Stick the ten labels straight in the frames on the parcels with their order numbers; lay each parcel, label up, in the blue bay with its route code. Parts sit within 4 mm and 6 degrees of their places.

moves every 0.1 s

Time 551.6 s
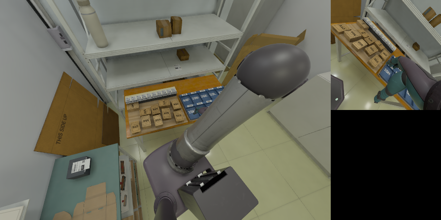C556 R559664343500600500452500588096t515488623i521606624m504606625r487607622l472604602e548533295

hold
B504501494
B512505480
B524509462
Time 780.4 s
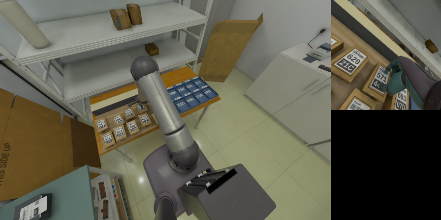C556 R446694393500600500447500585018t515522624i516567625m506544573r490540565l479539559e481563337

hold
hold
R501505500
R501510500
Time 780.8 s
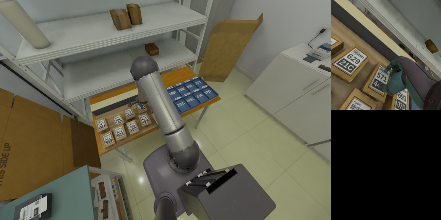C556 R446695393500600500447500585022t515521624i515572625m507544575r490540566l479539560e481564337

R502511500
R501509499
hold
R502505499
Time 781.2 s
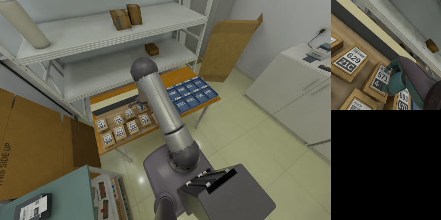C556 R445697394499600500447500585022t515521624i515572625m507544575r490540566l479539560e480565339

R502497499t500501500
R502489499
R502487499501501500500
hold
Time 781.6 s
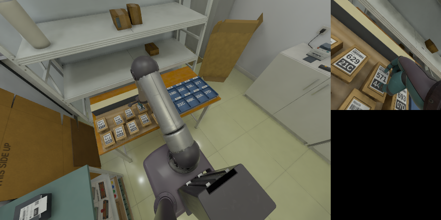C556 R446694393500600500447500585022t515521624i515573625m507544575r490540566l479539560e482563337

R501495498
R500498499500500500500
hold
hold
R501487500t500487500i500512500
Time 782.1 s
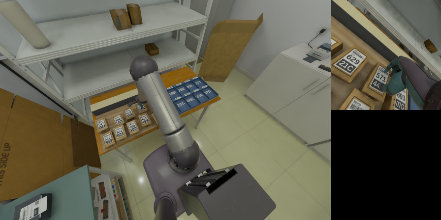C556 R446694393500600500448500585022t515521624i515573625m507544575r490540566l479539560e481563336

R501475500t500475500i500524500
R501464500t500474500i500524500
R501464499i500516500
R501474499
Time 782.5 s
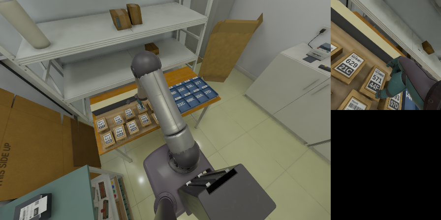C556 R446684393500600501448499585061t515495624i515599625m507544575r490540566l479539560e485556333

hold
hold
R501498500
hold
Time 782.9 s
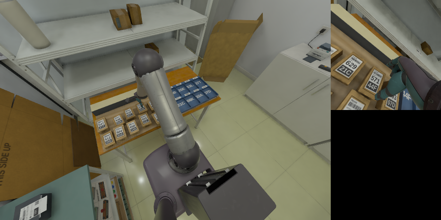C556 R446681393500600500448500585064t515493624i515600625m507544575r490540566l479539560e486554331

hold
B501497500
B502488500
B505476500
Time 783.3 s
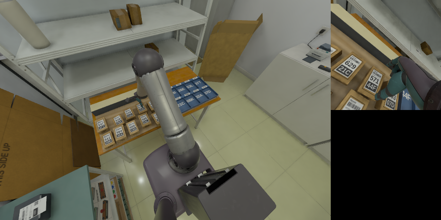C556 R446681393500600501448499585064t515493624i515600625m507544575r490540566l479539560e487554332

B507463500
B510453500
B511445500
B513440499
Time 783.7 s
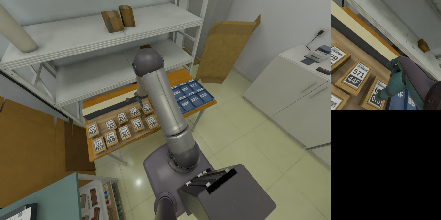C556 R446681393500600501448499585064t515493624i515600625m507544575r490540566l479539560e489554334

B513437499
B513437500
B512440500
B511447500
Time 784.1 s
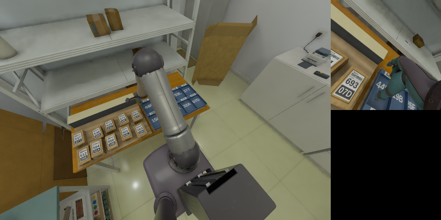C556 R446681393500600500448500585064t515493624i515600625m507544575r490540566l479539560e486554331

B509455500
B507466500
B505478500
B502490500
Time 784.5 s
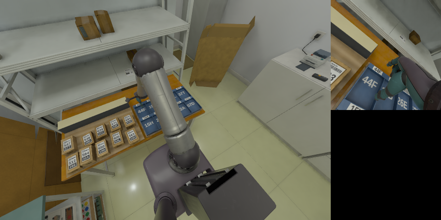C556 R445681393499600500448499585064t515493624i515600625m507544575r490540566l479539560e485554330

hold
hold
hold
hold
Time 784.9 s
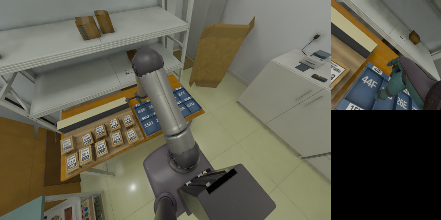C556 R446681393500600501448499585064t515493624i515600625m507544575r490540566l479539560e487554331

hold
R500500497501498500500
R497503492503494498500
R493508482506488496500
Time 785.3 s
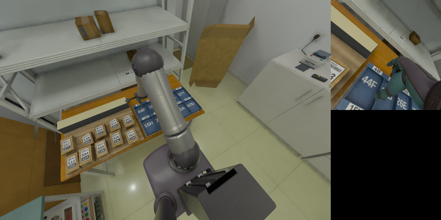C556 R446681393500600501447499585064t515493624i515600625m507544575r490540566l479539560e486554331

R490514472509480493500
R486517460512472492500
R484519450515464490500
R483519440518459490500
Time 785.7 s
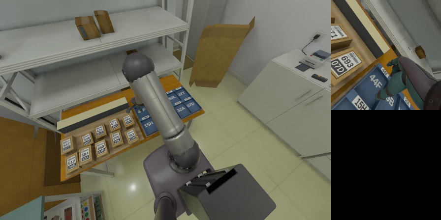C556 R441686381507599515424495565064t515493624i515600625m507544575r490540566l479539560e477556326

R485517432520454491500e459511470
R487513426520452492500e458511464
R491508422520451494500e460511461
R495504422519452496500e463511458
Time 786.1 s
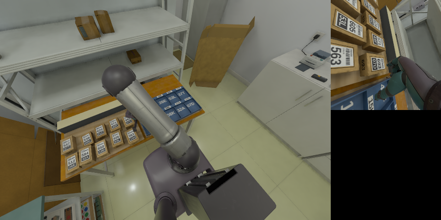C556 R436691359501591541401495514064t515493624i515600625m507544575r490540566l479539560e464559315

R499499425517455498500e468511458
R502496431515460499500e473510460
R504493440512466501500e479508464
R505493452510473501500e484507470
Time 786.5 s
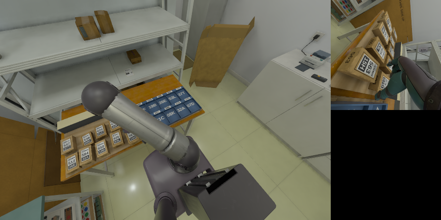C556 R435690336479582553406499465064t515493624i515600625m507544575r490540566l479539560e454562301

R505494466507481502500e489506478
R503496479504489501500e494503487
Re497502494
R501499496500498500500
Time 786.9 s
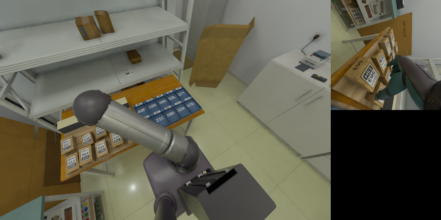C556 R436688327469579553414500450064t515493624i515600625m507544575r490540566l479539560e451563295

hold
hold
hold
R502518501
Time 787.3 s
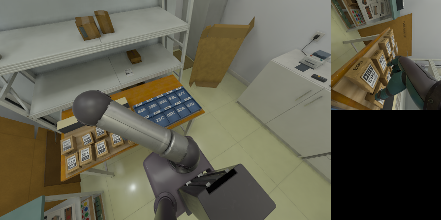C556 R436688326469579553414500449064t515493624i515600625m507544575r490540566l479539560e451563295

R503534502
R503540502
R502532501500500501500
R502518500
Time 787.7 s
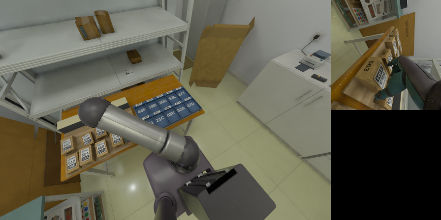C556 R436700327469579553414500449064t515493624i515600625m507544575r490540566l479539560e445576300

hold
hold
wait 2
Rt500505500i500496500
hold
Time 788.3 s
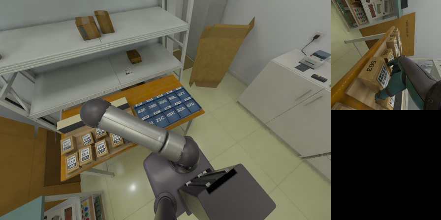C556 R436702327468579553414500449062t515494624i515599626m507544575r490540566l479539560e444579301

Rt500505500i500496500
Rt500505500i500496500
Rt500505500i500496500
Rt500505500i500496500
Rt500502500i500498500
Rt500508501i500492501m500500498r500500498l500500498
Rt500514501i500486501m500500497r500500497
Rt500517500i500483501m500500497l500500497
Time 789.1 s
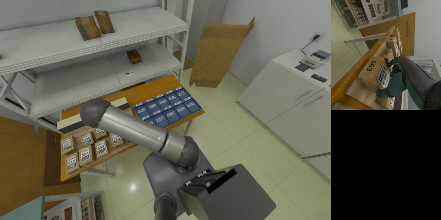C556 R436702327469579553414500449051t515502625i515593626m507544573r490540565l479539558e444579301

R501489500i501483501m500500497r500500497
R501469500m500500497r500500497l501500497
R505453503m500500497r500500497e525450486
R513447508m500500497r500500497l501501498e532446489
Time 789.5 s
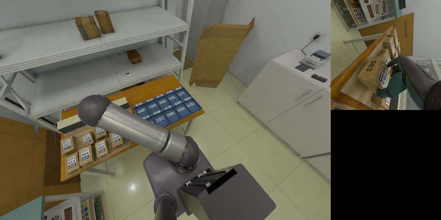C556 R437694327468579553414500449050t515503625i515592626m507544569r490540561l479539555e448570299

R524458517500501500500m500500497r500500497l500500498
R536475527
R544489534500502500500m500500497r500501498l500500498
R549497538
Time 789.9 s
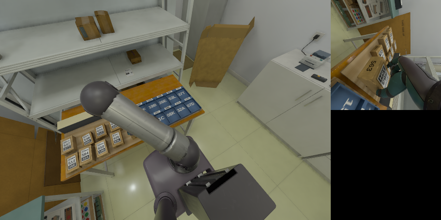C556 R446683335469579553413500450050t515503625i515592626m507544566r491540558l479540553e456561303

R550499538
R550501538500501500500m500501498r499501499l500501499e512517544
R544510533500502500500e508526544
R534527525e502540544
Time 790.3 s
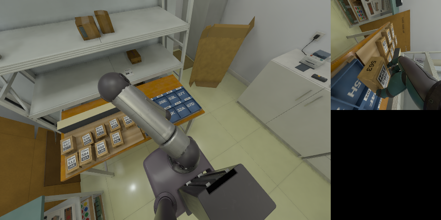C556 R460683346470579554413500451051t515503625i515592626m507545563r490541557l479541552e459566318

R521532516r500501499l500501499e499541537
R511524507
R505510502
hold
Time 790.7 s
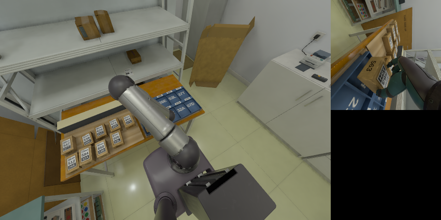C556 R467692351470579554412500452051t515503625i515592626m507545563r490542556l478542551e459577328

hold
hold
R501511500500499500500
R501521500
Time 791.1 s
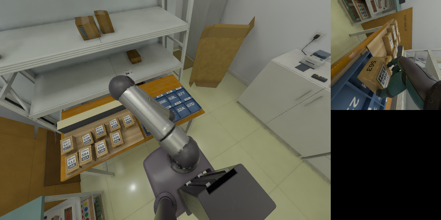C556 R467693352470579554412500452051t515503625i515592626m507545563r490542556l478542551e459578328

R501524500
R501518500
R501510500
hold
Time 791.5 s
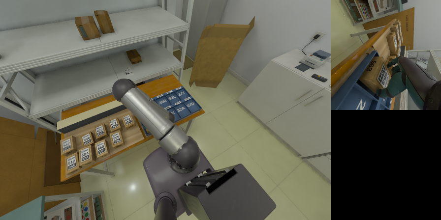C556 R467700352470579554413500451051t515503625i515592626m507545563r490542556l478542551e458585332

hold
hold
R501500500499500500500t500508501i500492501
R501499500499500499500t501500500i501500500
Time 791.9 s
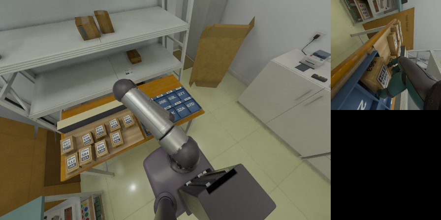C556 R467700352470579553413499451052t515502625i515593626m507545563r490542556l478542551e458585332

R501498500t500498500i500502500
R500494500501500500500t500496500i500504500
R499479498t500492500i500507500m500499503r500499502l500499501
R494465496501500501500i500505500m500499507r500497503l501497503
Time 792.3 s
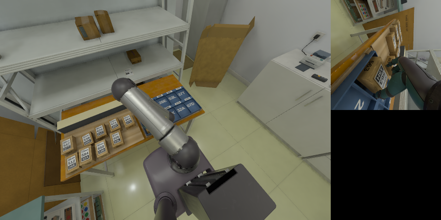C556 R467697352470579554413500451062t515495625i515599625m507544564r490541557l478541551e458582331

R478466487m500498507r500499506l501498505e495460464
R460477479500501500500m500500506r500499504l500499503e489466454
R447490473500501500500m500500505r500500503l500500502e484475450
R442496470500502500500r500500502l500500502e485479451
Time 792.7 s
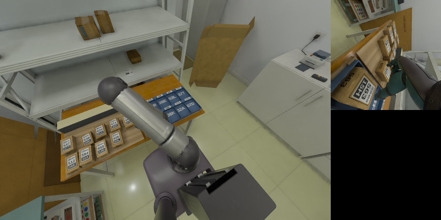C556 R456690347470579554412500452064t515493624i515600626m507543572r490540562l478539555e456570318

R441499470r500500502e487483453
R440499469r500500502e490485454
R440499469500501501500r500500502l500500502e492487456
R441499469500501500500r500500502e494489457
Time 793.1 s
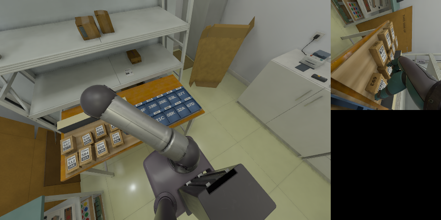C556 R433690335471579555411500453064t515493624i515600626m507543574r490540565l478539558e452565302

R441498469500502500500r500500502
R441500470l501500501
R444506471
R451512474500501501500
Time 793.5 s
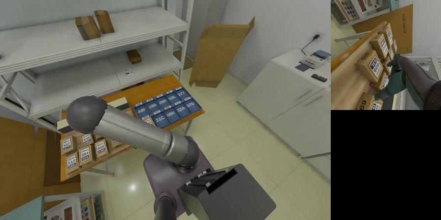C556 R416690327472579555411500455064t515493624i515600626m507543574r490540566l479539559e450563290

R468511482
hold
hold
hold
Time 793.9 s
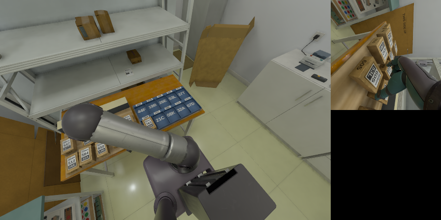C556 R408693323472579555410500456064t515493624i515600626m507543574r490540566l479539559e448566286

R501500500500500500500
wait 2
R501512500
R501524500
R501529500
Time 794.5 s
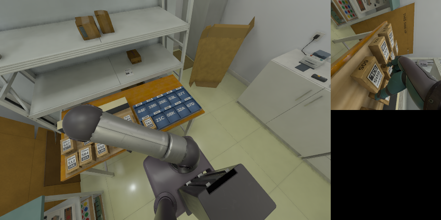C556 R407696323473579555410500456064t515493624i515600626m507543574r490540566l479539559e446569286

R501524499
R502514499
hold
R501501500
